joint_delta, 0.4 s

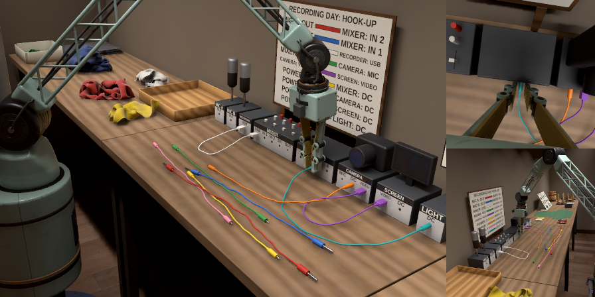R joints 17 39 95 4 41 -32, 845 -229 55, 10 2 -99, 21 -98 0, 23. Torso joints 21. Base. Camera 106 -1404 686, 33 86 -40, 94 -35 1

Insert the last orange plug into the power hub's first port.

R504462520508524425500 B500500500
